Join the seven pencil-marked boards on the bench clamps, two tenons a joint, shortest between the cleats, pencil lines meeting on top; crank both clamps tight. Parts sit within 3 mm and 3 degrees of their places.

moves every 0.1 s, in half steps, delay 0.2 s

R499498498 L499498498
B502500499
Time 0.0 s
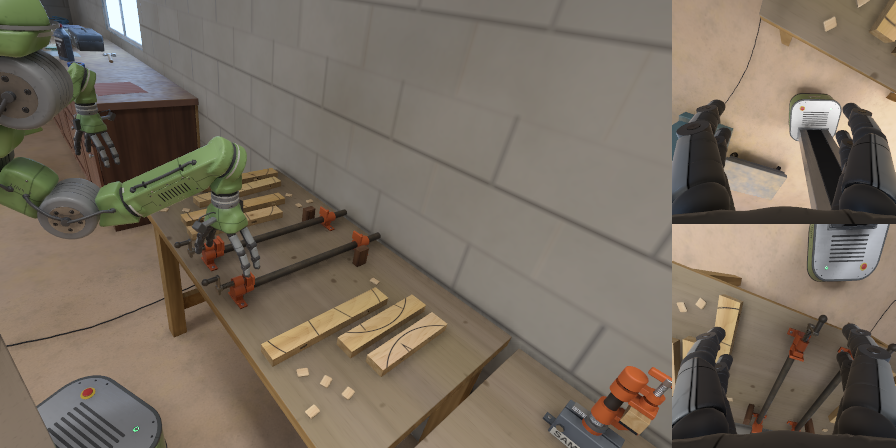C531 R451642429500600500411500546126t518426647i518574647m482574647r482426647e381606408 L311642549500600500589500454126t518574647i518426647m482426647r482574647e294596476

B507499496
B514498492
R501502502 L501502502 B522496487
B530495483
B537494480
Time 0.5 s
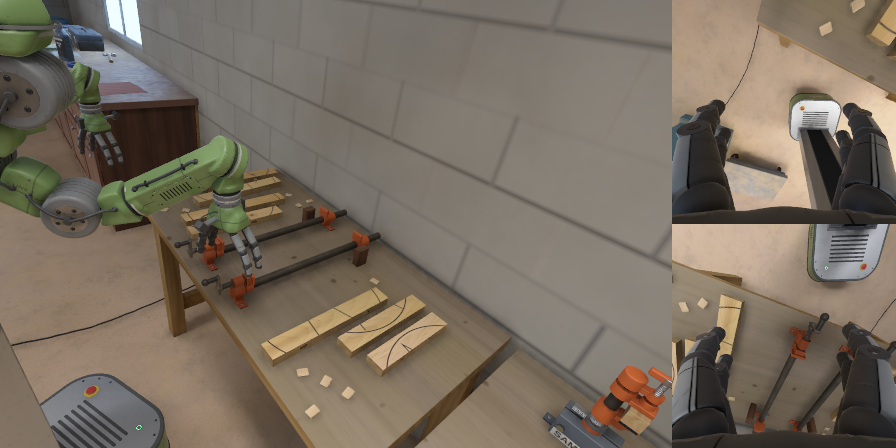C531 R453642430500600500412500548126t518426647i518574647m482574647r482426647e384606411 L316641552500600500588500452126t518574647i518426647m482426647r482574647e298596480

B542493477
B547492473
B551491470
B555490468
B558489467
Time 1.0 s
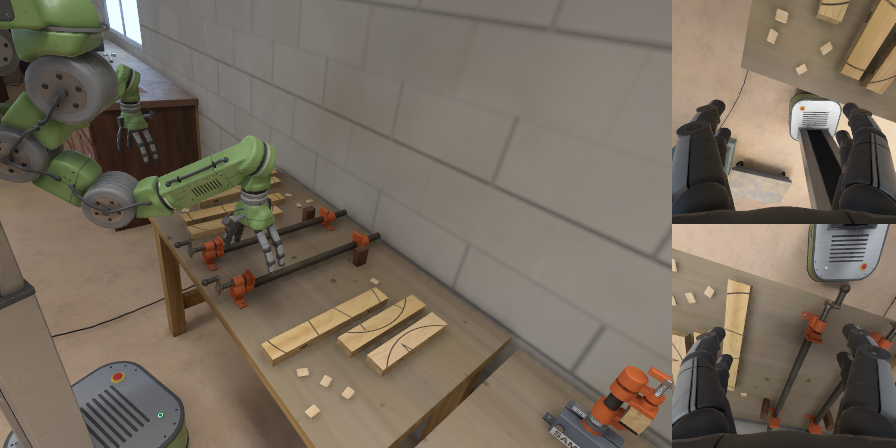C531 R469642437500600500417500555126t518426647i518574647m482574647r482426647e398606424 L343642571500600500583500445126t518574647i518426647m482426647r482574647e318596500

B560489466
B561489465
B561489465
B560490466
B559490467
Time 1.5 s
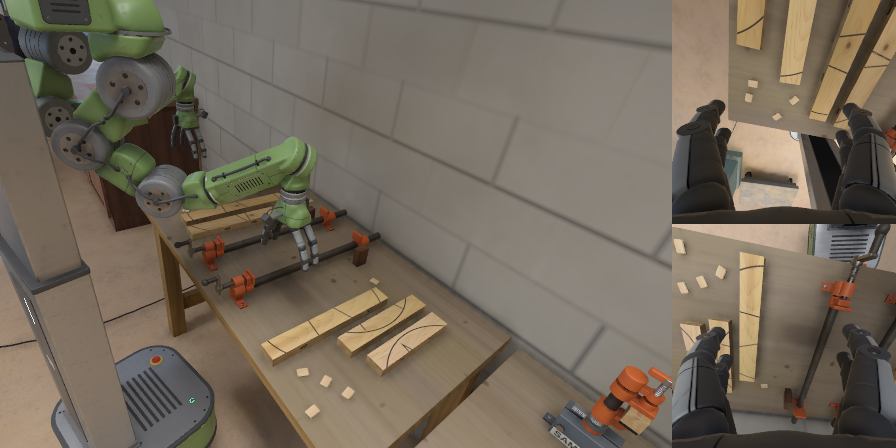C531 R494642444500600500425500566126t518426647i518574647m482574647r482426647e419606439 L387642594500600500575500434126t518574647i518426647m482426647r482574647e349596525

B556490468
B552491470
B547492473
B543493476
B537493479
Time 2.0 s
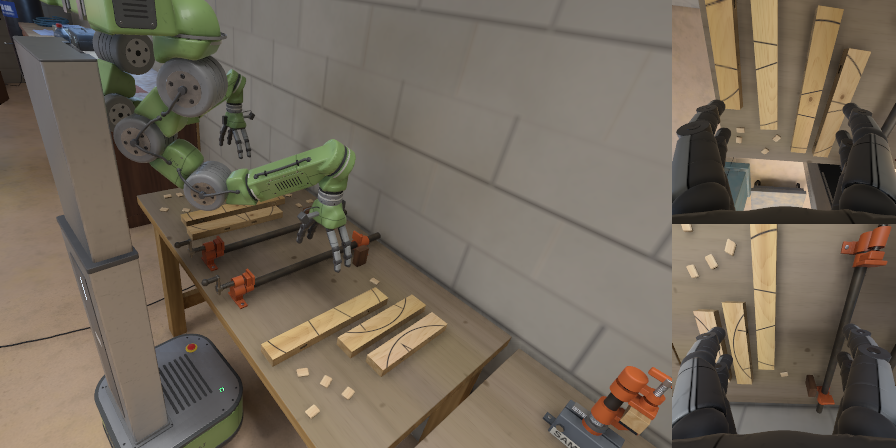C531 R512642446500600500432500573126t518426647i518574647m482574647r482426647e439606450 L421642607500600500568500427126t518574647i518426647m482426647r482574647e379596543

B530495482
B523496486
B516498491
B509498495
hold
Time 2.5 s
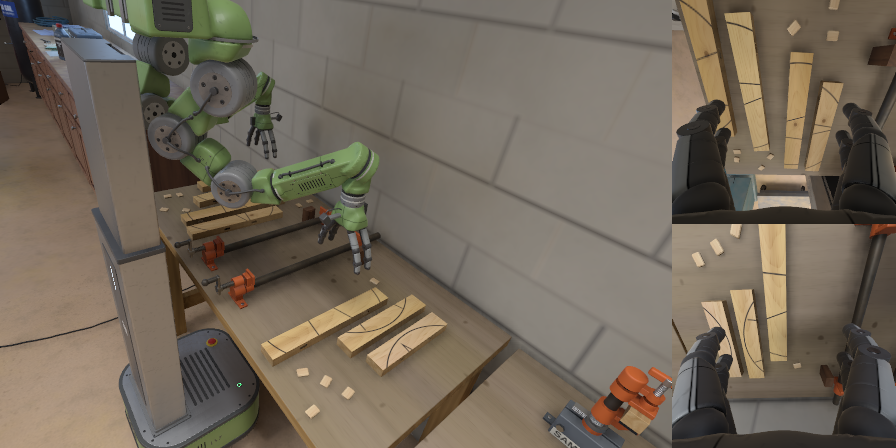C531 R523642447500600500437500577126t518426647i518574647m482574647r482426647e450606455 L442642612500600500563500423126t518574647i518426647m482426647r482574647e396596551

hold
hold
hold
hold
hold
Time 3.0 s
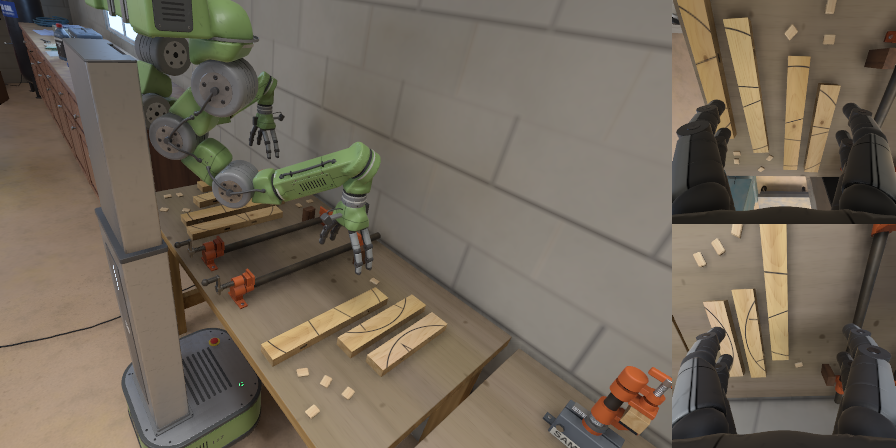C531 R523642446500600500437500577126t518426647i518574647m482574647r482426647e451606455 L442642612500600500563500423126t518574647i518426647m482426647r482574647e397596552

hold
hold
hold
R496500497 L496500497
R497510499e502510499 L497510499e501510502
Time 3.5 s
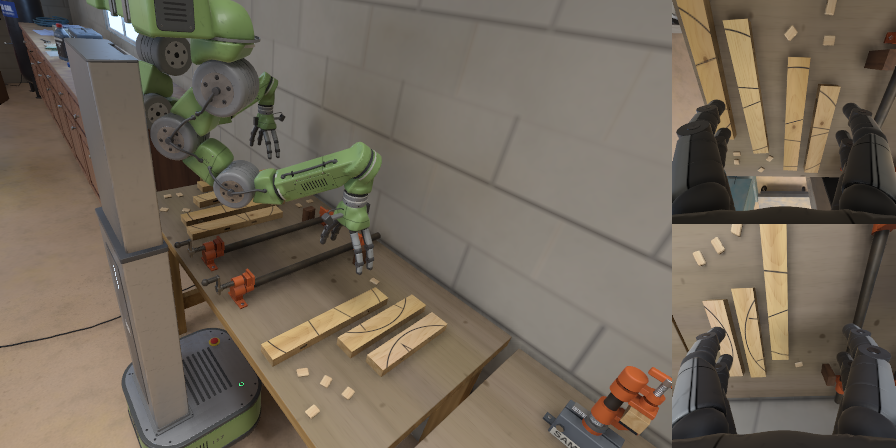C531 R523642447500600500437500577126t518426647i518574647m482574647r482426647e451606455 L442642612500600500563500422126t518574647i518426647m482426647r482574647e397596552

R500526500e502526499 L500526500e501526502
R500538500e502538499 L500538500e501538502
R500538500e500540500 L499538498e500540500
R497526499e500530500 L499526498e500530500
hold
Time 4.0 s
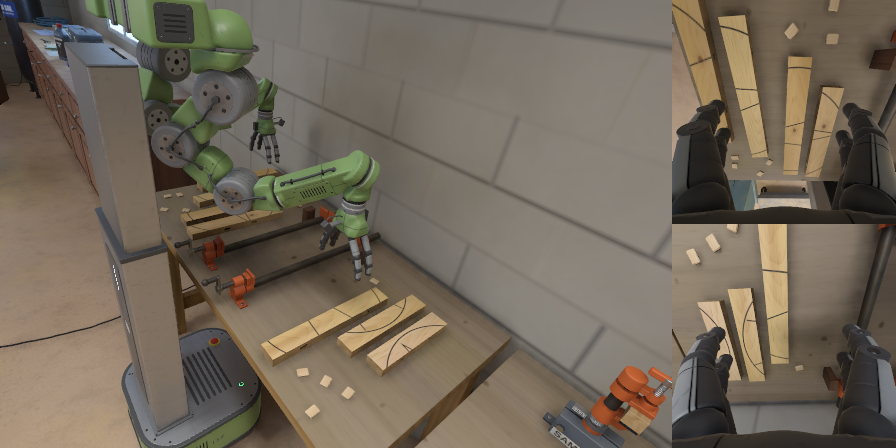C531 R523649447500600500437500577126t518426647i518574647m482574647r482426647e451612455 L442649612500600500563500422126t518574647i518426647m482426647r482574647e397603552

R496500497
hold
hold
R500500500
R504506498t500504500i500496500m500496500r500504500
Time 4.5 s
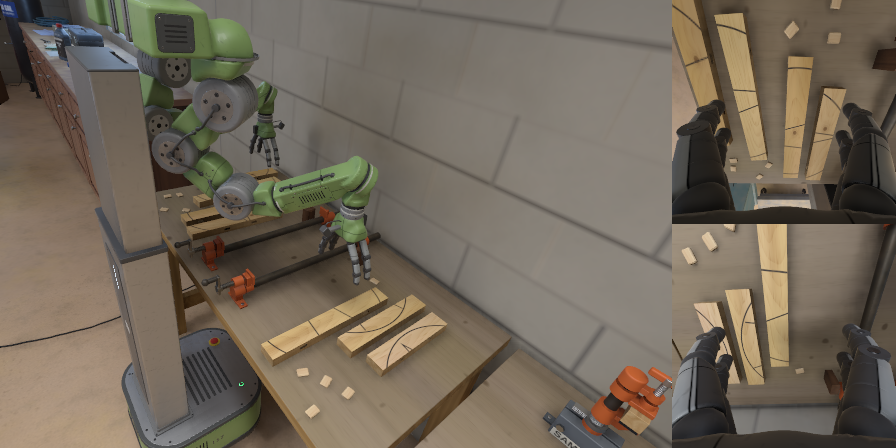C531 R523650447500600500437500577126t518426647i518574647m482574647r482426647e451614455 L442650612500600500563500423126t518574647i518426647m482426647r482574647e397604552

R512522493t500509500i500491500m500491500r500509500 L497500499
R524542489t500512500i500489500m500489500r500511500e519518497
R539564484t500510500i500489500m500489500r500511500e527518495
R549582478t500507500i500489500m500489500r500511500
R559590475t500505500i500489500m500489500r500511500
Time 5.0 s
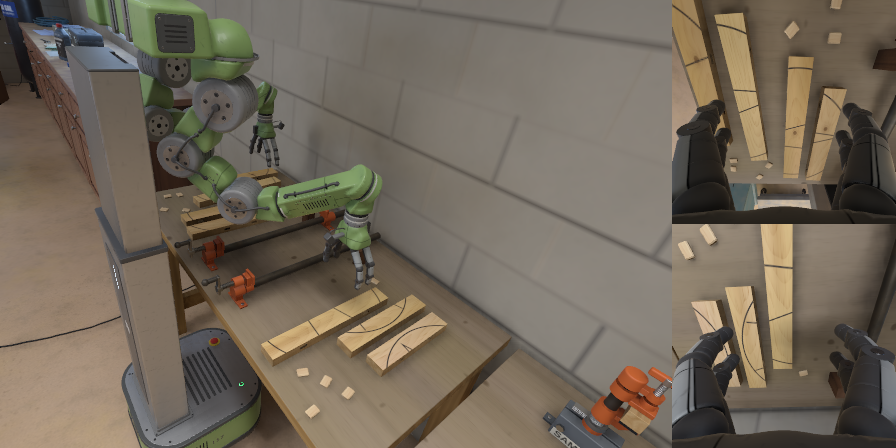C531 R529661444499600500437499577104t518440647i518560647m482560647r482440647e455617455 L442651612500600500563500423126t518574647i518426647m482426647r482574647e397605552

R567584473t500505500i500489500m500489500r500511500
R582564467499498498500t500506500i500489500m500489500r500511500
R595542462t500507500i500490500m500490500r500509500
R603528458t500508500i500496500m500496500r500504500
R603522458500500496500t500509500i500497500m500497500r500503500
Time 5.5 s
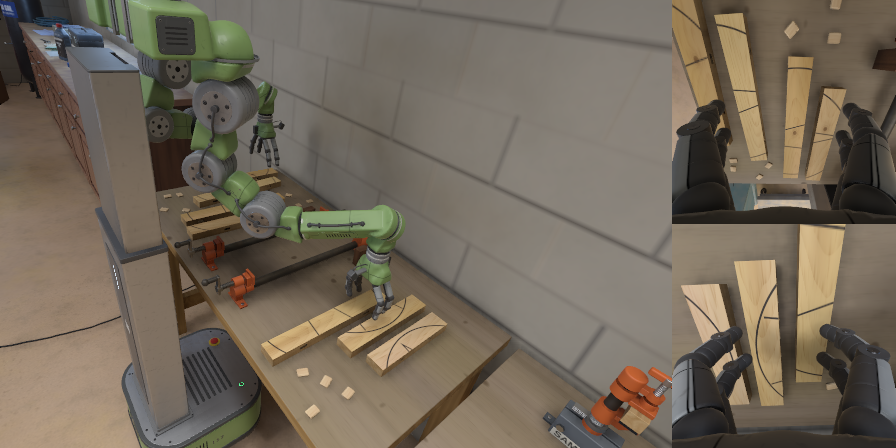C531 R548678437498600500436499577081t518448647i518545647m482545647r482455647e473623451 L442650612500600500563500423126t518574647i518426647m482426647r482574647e397605552

R601520459t500499500i500496500m500496500r500504500
R592516464t500510500i500478497m500478497r500522497
R572512470t500500499i500500499m500500499r500501500
R550508480t500504499i500505500m500505500
R524502489i500510501m500510501
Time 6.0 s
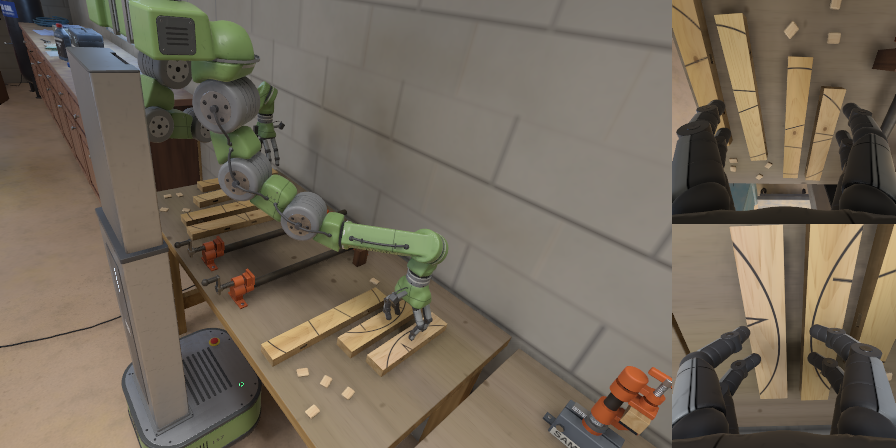C531 R572683428499600500436499577057t518458647i518531646m482531646r482468646e497615444 L443650612500600500563500423126t518574647i518426647m482426647r482574647e397605552

R505498497499498498500t500501500
Ri500502500m500502500
hold
hold
hold
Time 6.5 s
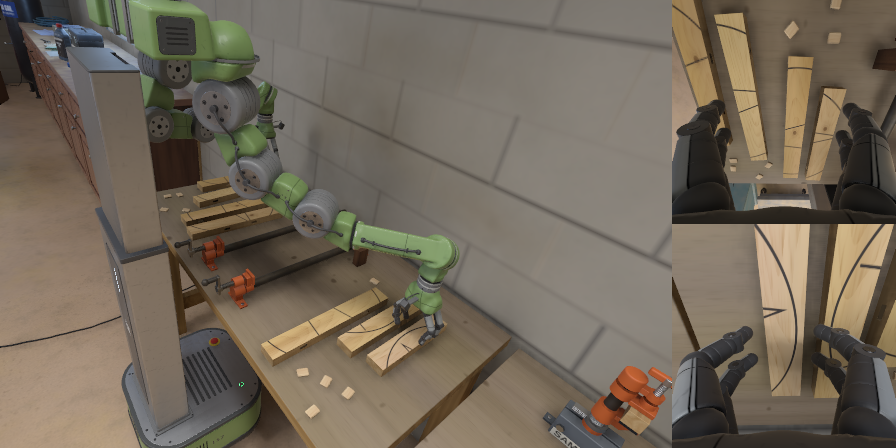C531 R575684427500600500435500576068t518458646i518542647m482542647r482459647e501613443 L442650612500600500563500423126t518574647i518426647m482426647r482574647e397605552

hold
hold
R496496500
R496494500
hold
hold
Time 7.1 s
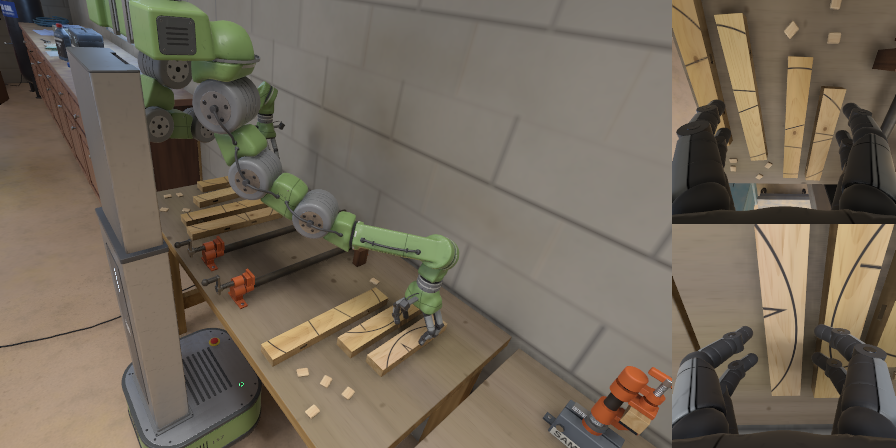C531 R575684427500600500435500576068t518458646i518542647m482542647r482459647e500613443 L442650612500600500563500423126t518574647i518426647m482426647r482574647e397605552

hold
R498512501
R498526501
R499534503
R499532503499500498500
R498526501
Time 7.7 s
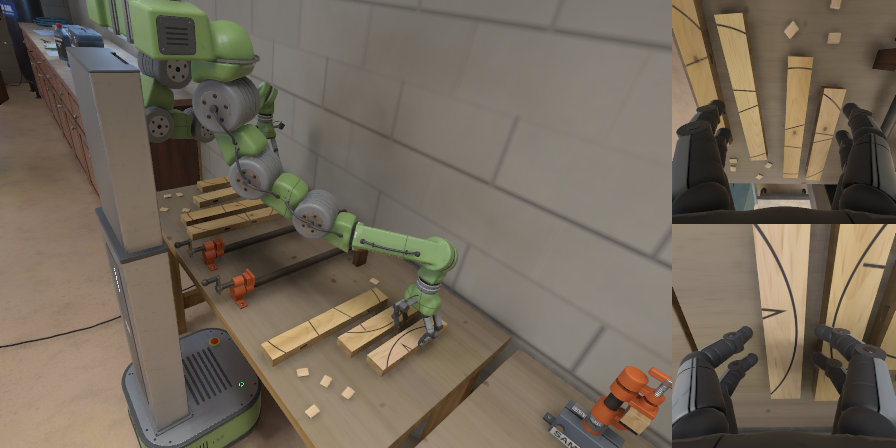C531 R576687427500600500435500576068t518458646i518542647m482542647r482459647e501614443 L442650612500600500563500423126t518574647i518426647m482426647r482574647e397605552

R496520500
R497518499
R496520502
R498510501
hold
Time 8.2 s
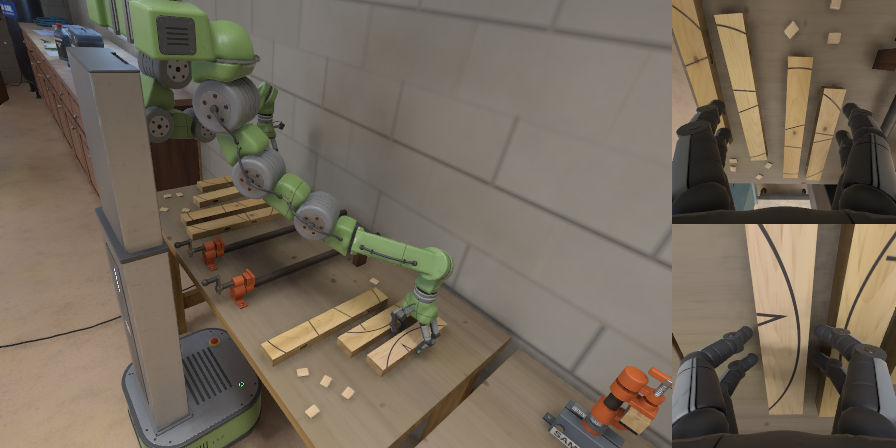C531 R576695427500600500435500576068t518458646i518542647m482542647r482459647e502615443 L442650612500600500563500423126t518574647i518426647m482426647r482574647e397605552

hold
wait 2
R497500499t500505500i500495500m500495500r500505500
hold
R497500499t500505500i500495500m500495500r500505500
R498500501t500505500i500495500m500495500r500505500
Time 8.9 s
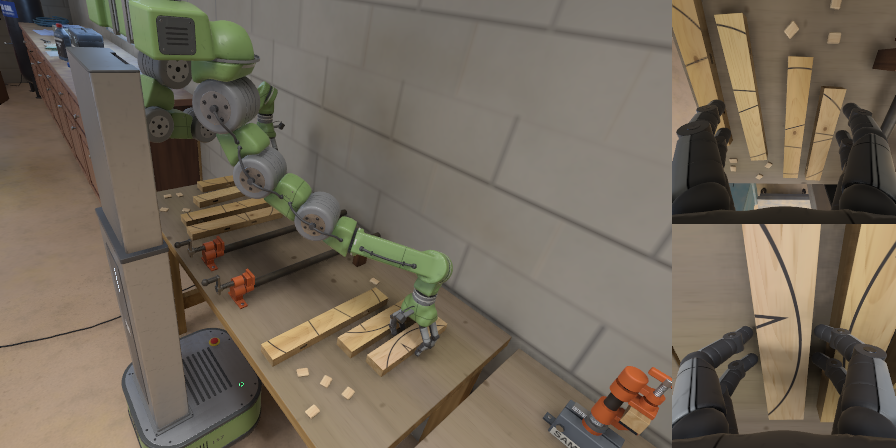C531 R576696427500600500435500576063t518460646i518540647m482540647r482461647e502615443 L442650612500600500563500423126t518574647i518426647m482426647r482574647e397605552

Rt500503500i500495500m500495500r500505499
R498500501t500513497i500480495m500480495r500520495
Rt500524493i500464488m500465488r500535488
R497496499t500527491i500460485m500460485r500540485
R497488499t500523493i500465489m500466489r500535488
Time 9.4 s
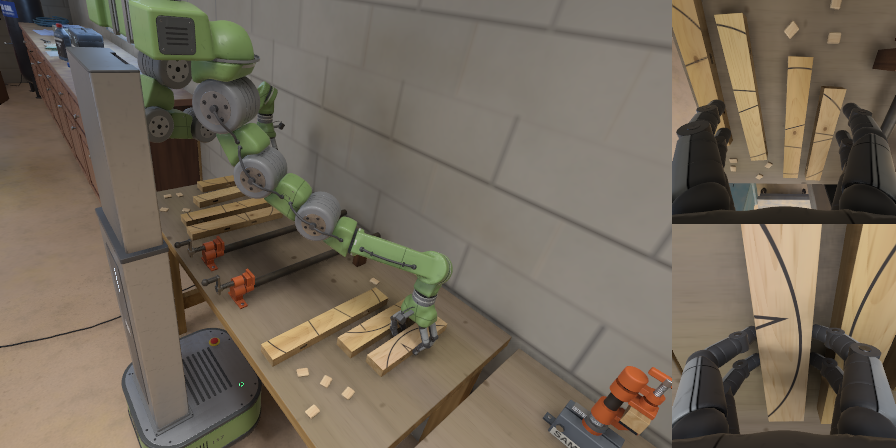C531 R576696427500600500435500576053t518466646i518535646m482535646r482466646e502615443 L442650612500600500563500423126t518574647i518426647m482426647r482574647e397605552

R497478499t500520495i500470492m500470492r500530491
R498462501t500517496i500474493m500474493r500527492
R496452500t500515497i500476494m500476494r500524494
R498448501t500514497i500478495m500478495r500522495
R497456499t500513497i500479495m500479495r500521495
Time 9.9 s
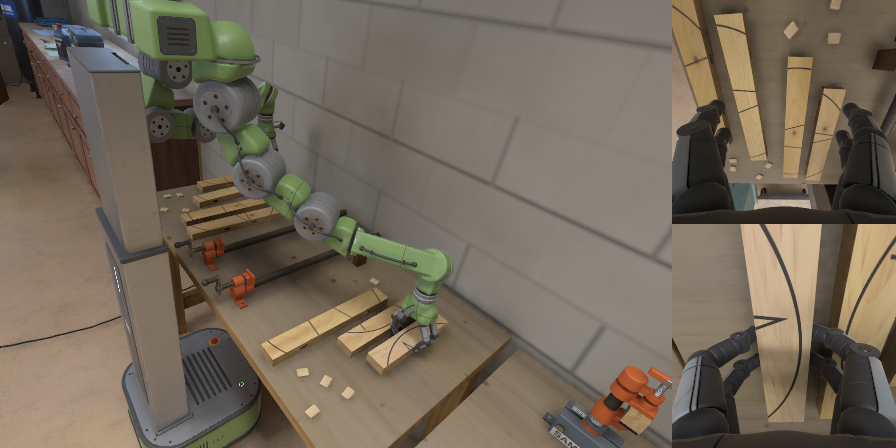C531 R576690427500600500435501576052t518466646i518534646m482534646r482466646e501615444 L443650612500600500563500423126t518574647i518426647m482426647r482574647e397605552

R498472501
Ri500480495
hold
hold
hold
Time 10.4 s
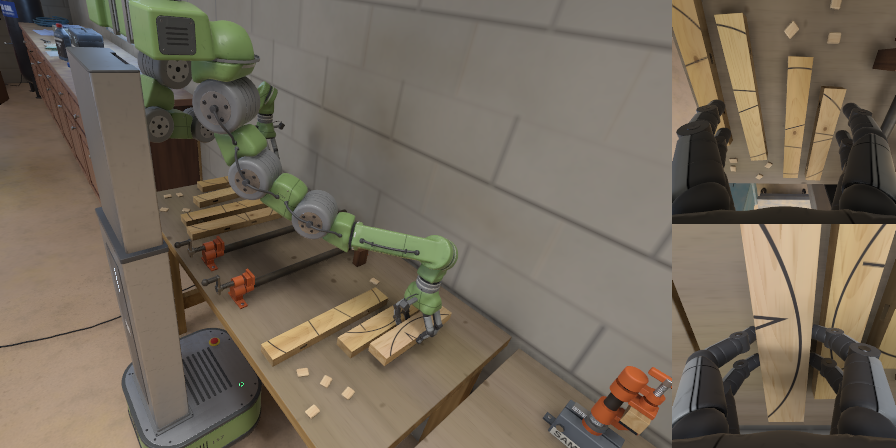C531 R576685427500600500435500576052t518466646i518535646m482534646r482466646e500614444 L443650612500600500563500423126t518574647i518426647m482426647r482574647e397605552

hold
hold
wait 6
R488492520500508500500 L479506507500488500500t500497500i500503500m500503500r500497500
R475490543500518500500 L459514513500472500500t500492500i500509500m500509500r500491500
R461488571500526500500 L434522522500454500500t500488500i500512500m500512500r500488500
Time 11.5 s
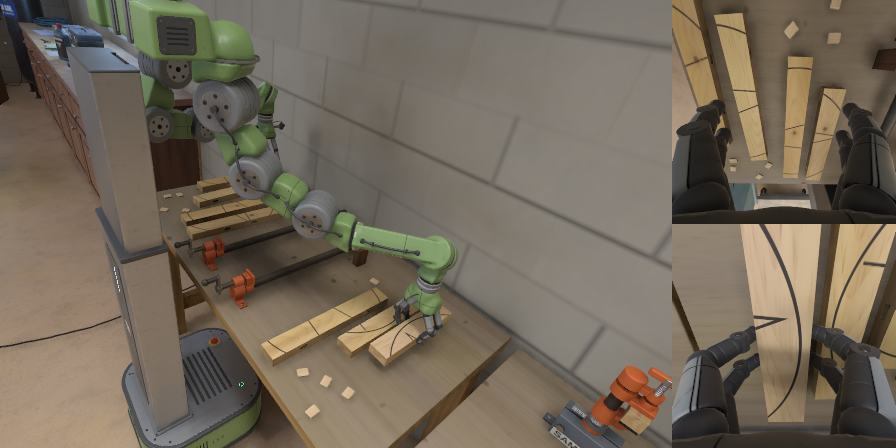C531 R576685427500600500436500577052t518466646i518534646m482534646r482466646e499615444 L442650612500600500564500423126t518574647i518426647m482426647r482574647e397605552

R453484589500534500500 L418526528500442500500t500490500i500511500m500511500r500489500
R447484599502538499500 L406532532500434500500t500492500i500511500m500511500r500489500
R446484602502540499500 L404534533500432500500t500494500i500511500m500511500r500489500
R447484604501540502500 L405534526500430500500t500495500i500511500m500511500r500489500
R447484604501540502500 L406532519501430502500t500494500i500511500m500511500r500489500
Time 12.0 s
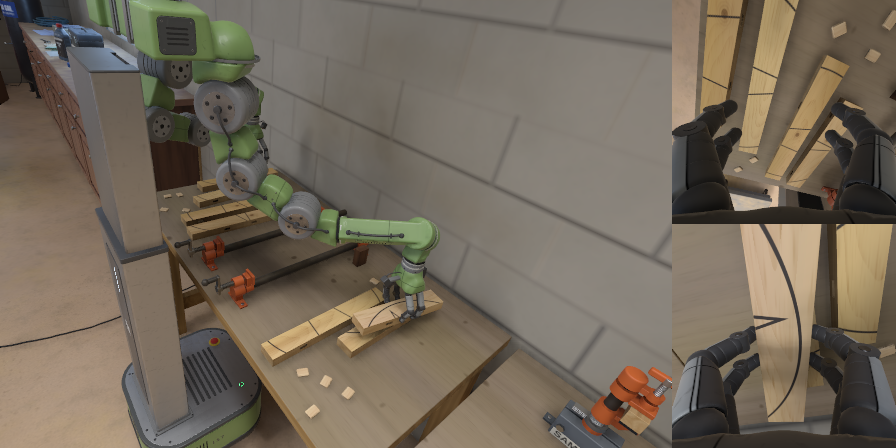C531 R565682448501600500459501591052t518466646i518535646m482534646r482466646e486622454 L424657619500600500592500461100t518559647i518443647m482443647r482557647e391611551

R447486604501540502500 L408532511501430502500t500493500i500511495m500511495r500489495
R447486604503540501500 L409534504501432502500t500492500i500511491m500511491r500489491
R447486604503540501500 L410534501500432500500t500491499i500512485m500512485r500488485
R447486604501540502500 L410534498500430500500t500491495i500511488m500511488r500489488
R448484605501540502500 L410532494501430502500t500491492i500511493m500511493r500489493
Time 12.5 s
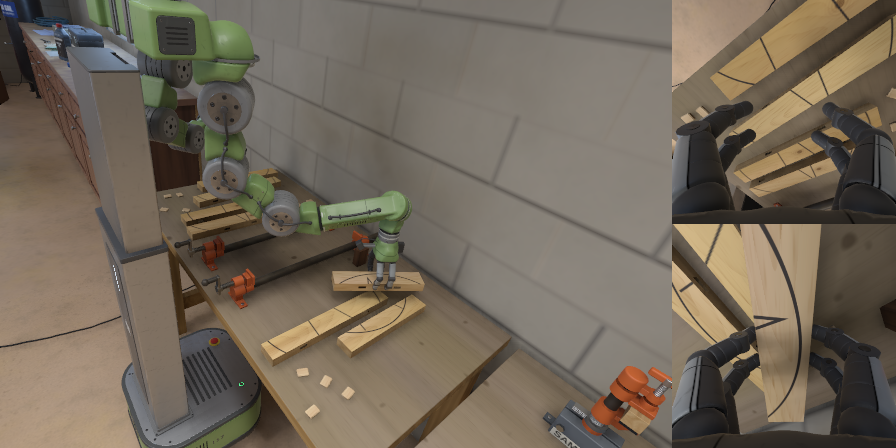C531 R552679475501600500494500600052t518466646i518535646m482534646r482466646e475627462 L400666623500600500597500522071t518548647i518462640m482462640r482538640e385617548

R448484605502540499500 L413534486501430502500t500491489i500503498m500503498r500497498
R447486604502540499500 L415534478501430502500t500489488i500504499m500504499r500496499
R448486601501540502500 L416532470501430502500t500490492i500504500m500504500r500496500
R448484601501540502500 L417532468501432502500t500492496
R448484601503540501500 L416534466498432501500t500502502i500505499m500505499r500495499
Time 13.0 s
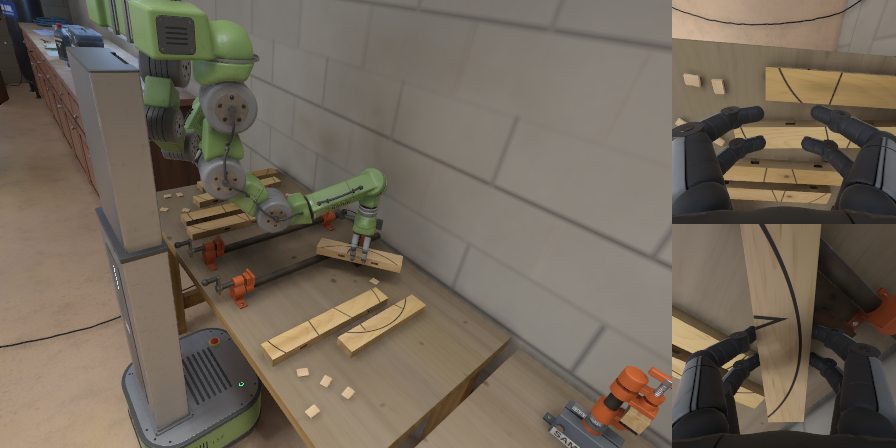C531 R538676502501600499530500595052t518466646i518535646m482534646r482466646e470628469 L377675619501600500565499576042t518531633i518473631m482473631r482527631e382623542

R449484603503540501500 L417534460498430501500t500492496i500515493m500515493r500485493
R449486603503540501500 L418532453501430502500t500498498i500503499m500503499r500497499
R449486600503540501500 L420534443501430502500t500497499i500496502m500496502r500504502
R451490595502538499500 L423534437498432501500
R459498576502530499500 L425532436498434501500
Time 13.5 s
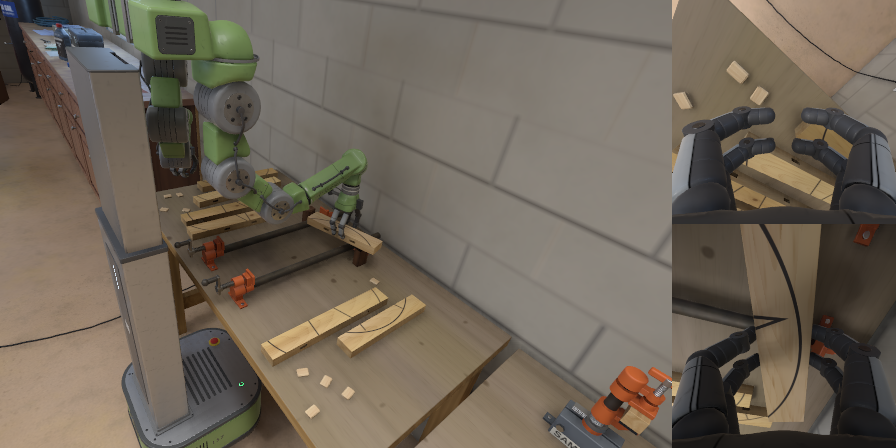C531 R525673529500600499562500578052t518466646i518535646m482534646r482466646e470628479 L356684609501600501507499600025t518524629i518483628m482483628r482517628e382628536

R470504555503522501500 L429528440499438503500
R486504525503512501500 L444522451499448503500i500499500m500499500
L460516465501462502500
L478508480500480500500
R501496497
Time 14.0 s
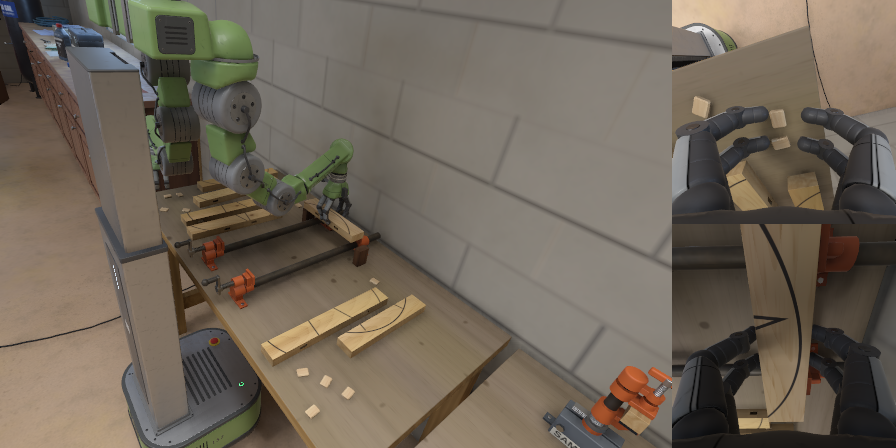C531 R517673544500600500577500564052t518466646i518535646m482534646r482466646e470627486 L339692595500600500455500589032t518524631i518476631m482476631r482523631e383630532

hold
hold
hold
hold
hold
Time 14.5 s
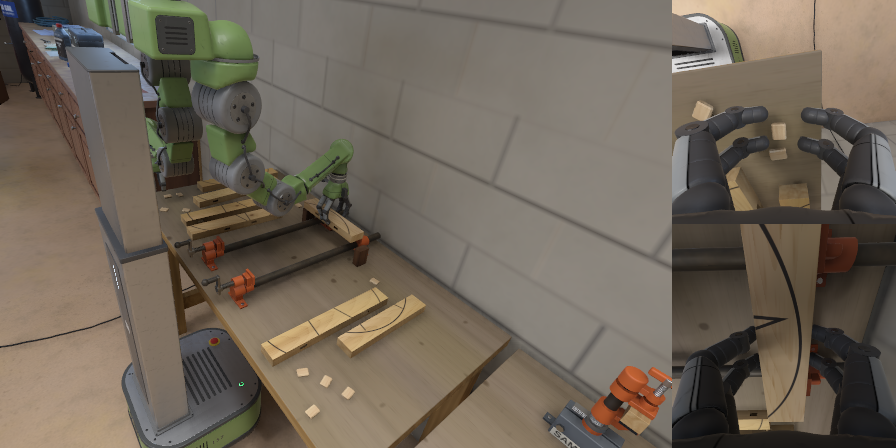C531 R517673544500600500577500564052t518466646i518535646m482534646r482466646e470627486 L337692594500600500450500586032t518524631i518476631m482476631r482523631e383630532

hold
R500498496 L498498496
R502498495
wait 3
R498514496 L504514495501496502500
R498530496 L510528493501490502500
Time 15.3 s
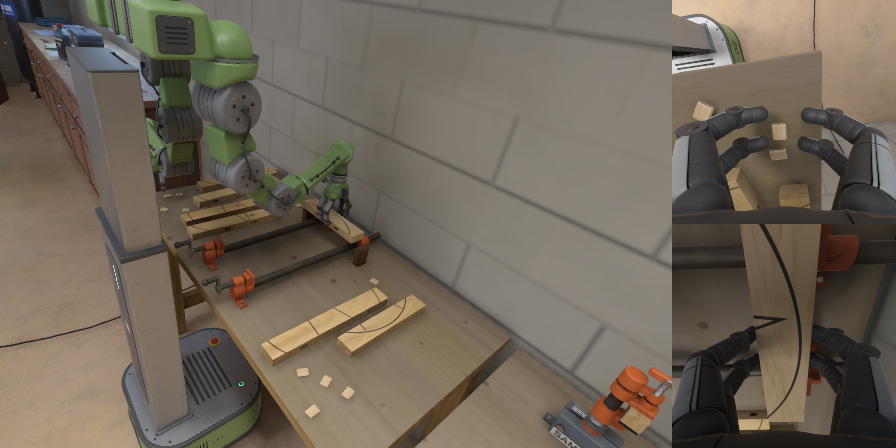C531 R518673544500600500577500564052t518466646i518535646m482534646r482466646e470628485 L337692594500600500450500587032t518524631i518476631m482476631r482523631e383630532

R496536497 L510534490500490500500
R499528498 L506532494500492500500
R503522501 L503528496
R506514503 L501522497
R510504506
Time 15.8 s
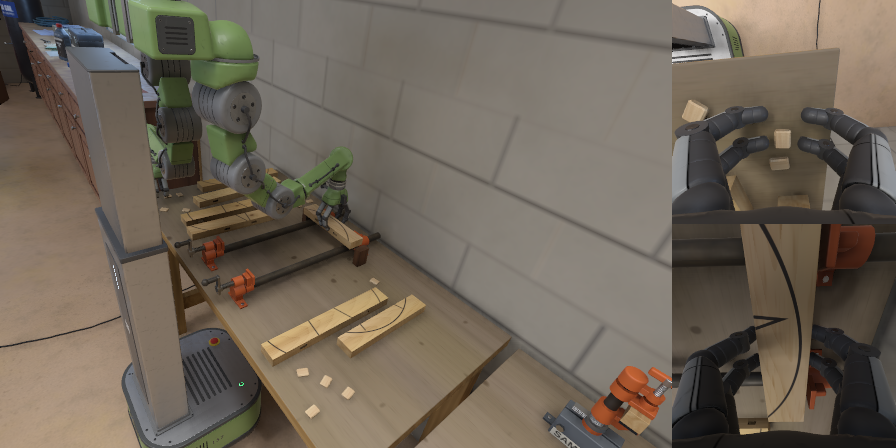C531 R518681544500600500577500564052t518466646i518535646m482534646r482466646e469630485 L339700593500600500444500583032t518524631i518476631m482476631r482524631e384632531

R511500508 L501504497
hold
R505496502
Rt500518496i500477494m500477494r500527493 L499498498
Rt500519495i500475493m500476493r500529492
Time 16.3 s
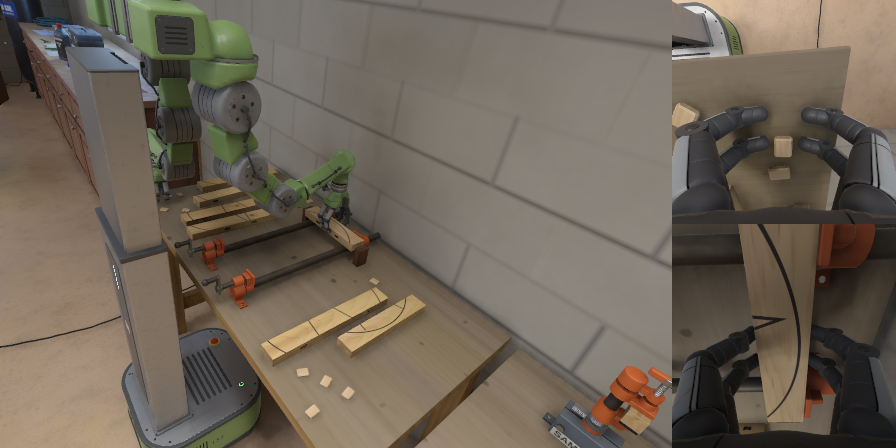C531 R519682545500600500577500564052t518465646i518534646m482533646r482465646e471629486 L339702592500600500444500583032t518524631i518476631m482476631r482524631e385633530

Rm500475493
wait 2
R504498503t500510499i500488498m500488498r500515498 Lt500494500i500505500m500505500r500495500
Rt500501500i500500501m500500501r500501500 L500498500500498500500
R506496503t500499500i500501500m500501500r500499500 L502500499500496500500i500505500m500505500r500495500
Rt500499500i500502500m500502500r500499500 L502500499500496500500t500498500i500505500m500505500r500495500
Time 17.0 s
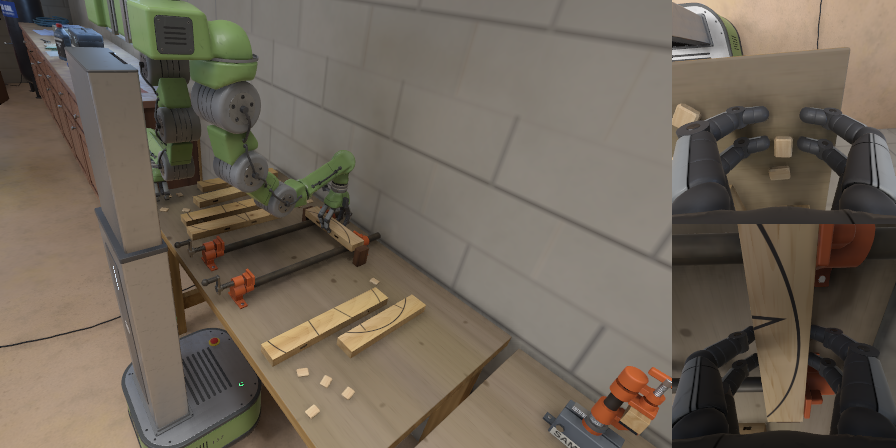C531 R520683545500600500577500564054t518464646i518534646m482533646r482464647e471629487 L339702592500600500444500583025t518520631i518479631m482479631r482520631e384633530

Rt500500499i500503500m500503500 L502500499500496500500t500498500i500505500m500505500r500495500
R503496501t500500499i500503500m500503500r500501500 Lt500498500
R503496501t500498500i500506500m500506500r500498500 L501498497500496500500t500497500m500501500r500499500
R503494501t500498500i500506500m500506500 Lt500500499i500502498m500503498r500497498
R498486496r500500499 L499500498500496500500t500499498i500505497m500506497r500494497
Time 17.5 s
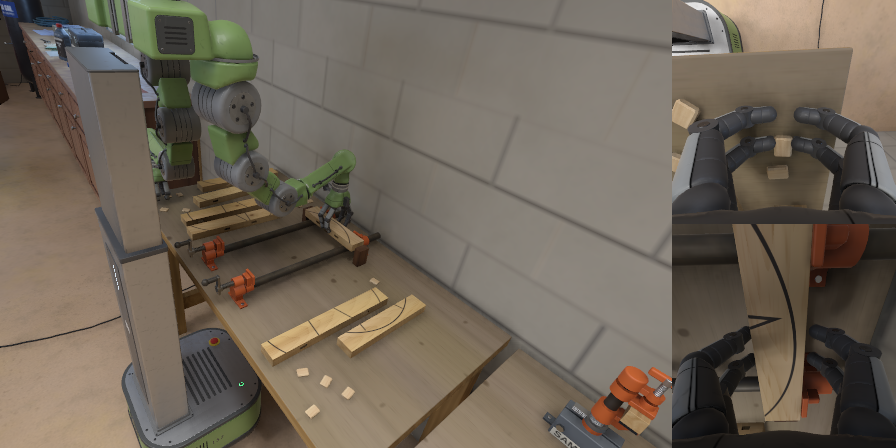C531 R521682546500600500577500564065t518457646i518538646m482538646r482457647e471628487 L339702592500600500441500580015t518516631i518485631m482484631r482516631e385633530

R493476492 L499498498
R491466491 L499492498t500499499m500507497r500493497e502492499
R488460491t500501500e497492499 L499482498t500499499i500503499m500508496r500492496e501488497
R491458491 L499468498t500498500m500509496r500491496
R492466493 L501460497t500498499i500503498m500510495r500490495
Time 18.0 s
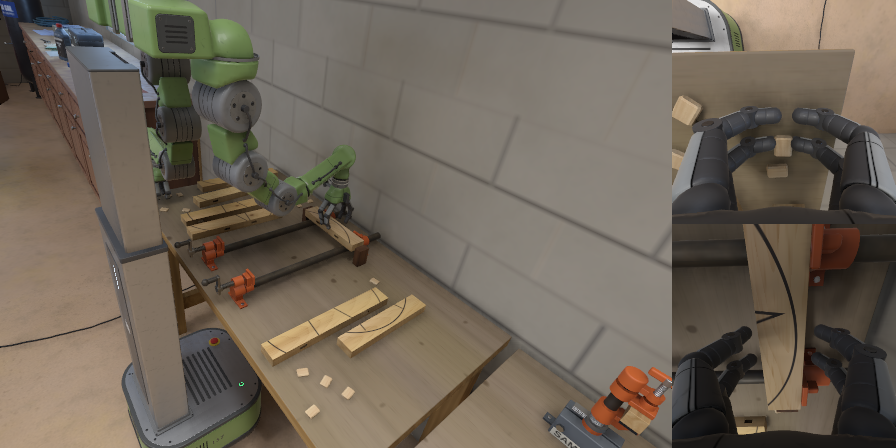C531 R519675545501600501577499564069t518457646i518542646m482542646r482458646e471627486 L339700592500600500440500580009t518515628i518490628m482484631r482516631e385631530

R495478496 L499456498
R498492496 L499460498t500501503i500494504m500502500r500498500
L499476498t500501503i500493504m500503500
L499490498
Lr500497499
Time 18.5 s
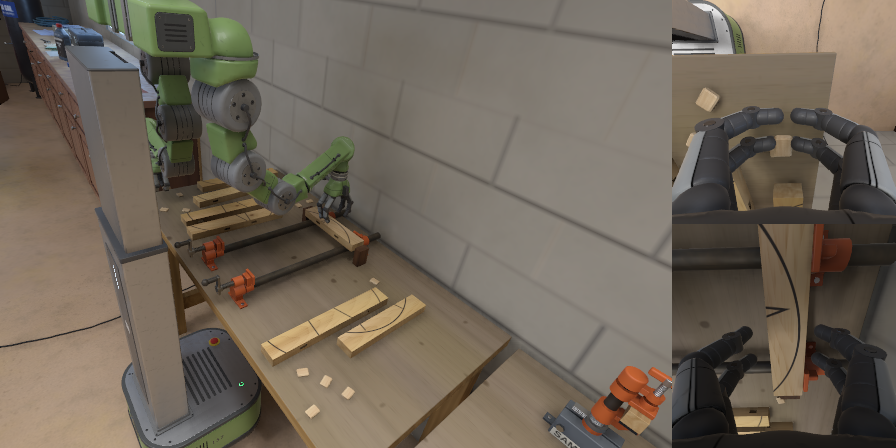C531 R518671544501600500577499564068t518458646i518542646m482542646r482458646e470627486 L339691592499600500440500580010t518514630i518488630m482484631r482516631e385629530

Lm500503499
Lm500504498
Lr500496498
hold
Rt500496502i500505502m500505502r500495502 Lm500505498
Rt500485503i500515503m500515503r500485503 Lr500495498
Rt500476502i500525501m500525501r500475501 Lm500505497r500495497
Rt500478499i500525498m500525498r500475498 Lr500494497
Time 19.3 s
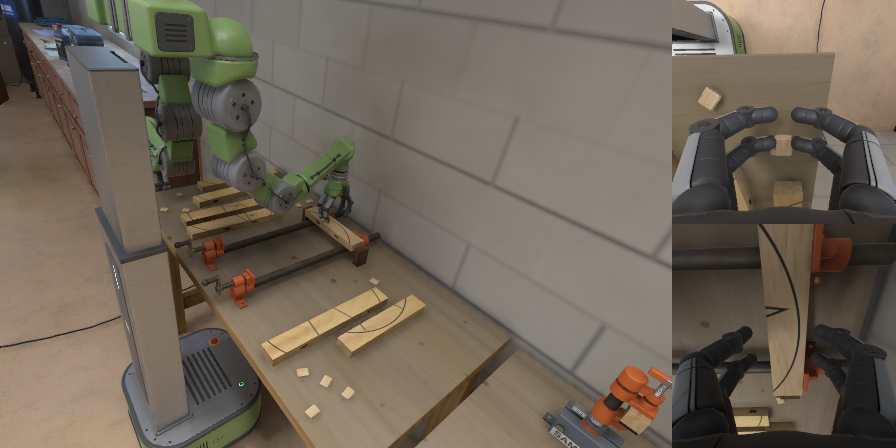C531 R518671544500600500577500564074t518455647i518545648m482545648r482455647e470627486 L339691592500600500440500580013t518514631i518486630m482484632r482516632e385629530

Rt500483497i500518497m500518497 Lm500506497
Rr500492498 Lm500506497
hold
Rt500499500i500501500m500501500 Lm500507496r500493496
Rr500499500
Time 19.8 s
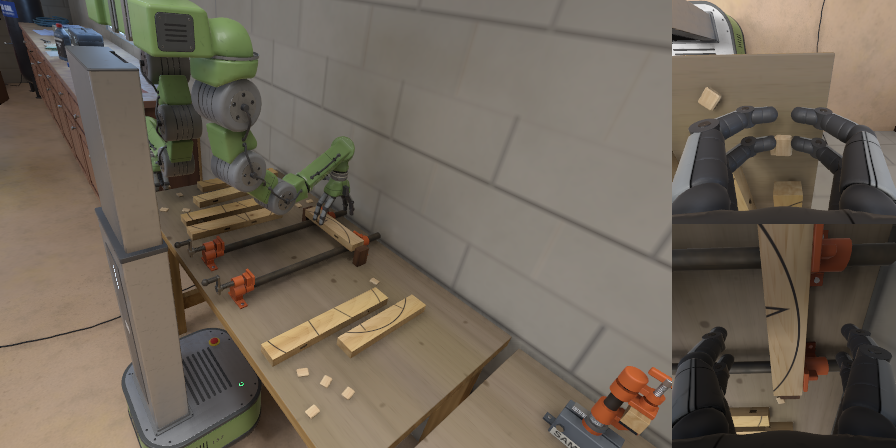C531 R518671544500600500577500564126t518426646i518574646m482574647r482427646e470627486 L339691592500600500440500580013t518514631i518486630m482484631r482516631e385629530

R502498495t500506500i500497500m500497500r500504500 L504498500t500497500i500502501m500504498r500496498
R512500480t500512500i500491500m500491500r500510500 L521498505t500495500i500505501m500502499r500498499
R525502462500496500500t500512500i500488500m500488500r500513500 L544498510i500505500
R535504447500494500500t500510500i500489500m500489500r500512500 L573498517500498500500t500496499i500506499m500501499r500499499
R542506439500494500500t500506500i500489500m500489500r500512500 L595496524t500497499i500506499
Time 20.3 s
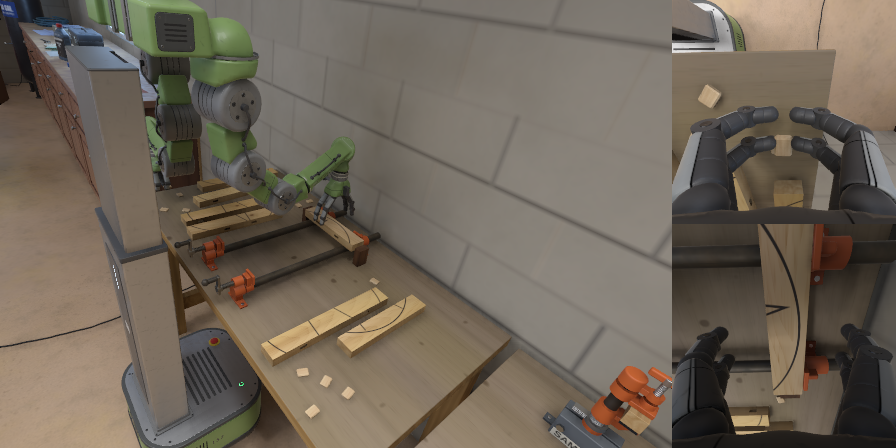C531 R521671541500600500576500565113t518437647i518565647m482565647r482436647e471627484 L344691594500600500440500580005t518510631i518489631m482484631r482516631e385629529

R543506436500494500500t500505500i500489500m500489500r500512500 L606496527t500497500i500505500
R543506436500494500500t500504500i500489500m500489500r500512500 L609496530502500499500t500497500
R541506437500494500500t500506500i500489500m500489500r500512496 L612496531
R542506439497494499500t500507500i500489495m500489495r500512491 L613496532t500501499i500503498m500503499r500497499
R542504439497494499500t500508500i500488491m500489491r500513485 L614496527501498497500t500500498i500504497m500504498r500496498
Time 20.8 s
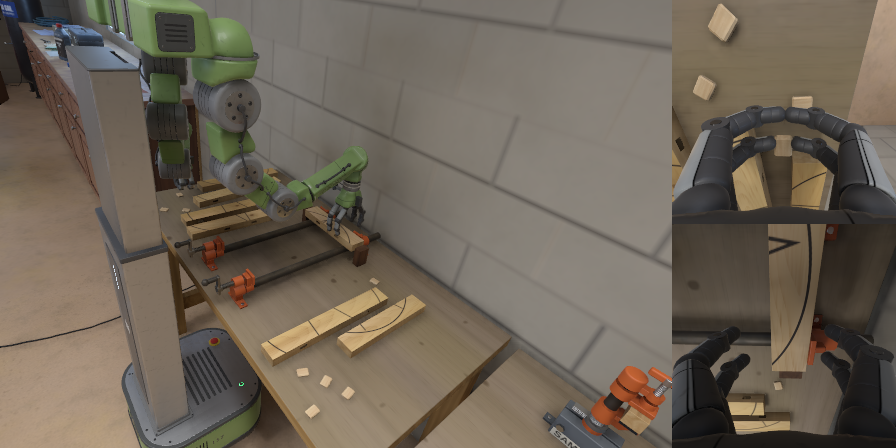C531 R531673527500600501573500568089t518445647i518550647m482550647r482453646e473628478 L368690600498600500439499579000t518507631i518494631m482484631r482516631e384630525

R542506439500494500500t500509498i500488485m500488485r500511488 L614496518
R538516441500494500500t500509494i500489488m500488488r500511493 L616496504t500499499
R536530444499494498500t500509491i500489493m500489493r500503498 L616496492
R533540448499494498500t500509488i500497498m500497498r500504499 L617494489
R533544451t500511490i500496500m500496500r500504500 L616494488
